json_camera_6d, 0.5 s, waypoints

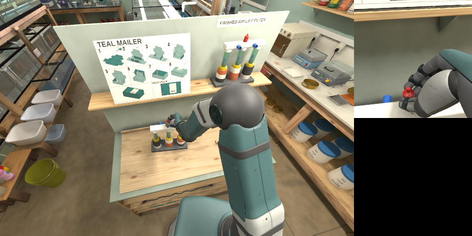R -53 26 825, -64 25 73, 31 -78 55, 12, tips 15 33 125, 21 60 125, 4 60 125. Base. Head 14 49. Camera 1808, 0 -65 -76
{"arm": {"position": [-0.053, 0.026, 0.825], "rotation": [-0.704, -0.577, -0.415, 0.313, -0.776, 0.547], "gripper": 0.012, "thumb": [0.015, 0.033, 0.125], "index": [0.021, 0.060, 0.125], "middle": [0.004, 0.060, 0.125]}, "base": [0.000, 0.000, 0.000], "head": [0.236, 0.864]}

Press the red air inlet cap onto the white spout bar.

{"arm": {"position": [-0.053, 0.031, 0.828], "rotation": [-0.703, -0.578, -0.414, 0.314, -0.775, 0.548], "gripper": 0.000, "thumb": [0.016, 0.045, 0.121], "index": [0.020, 0.052, 0.123], "middle": [0.004, 0.057, 0.124]}, "base": [0.000, 0.000, 0.000], "head": [0.236, 0.864]}
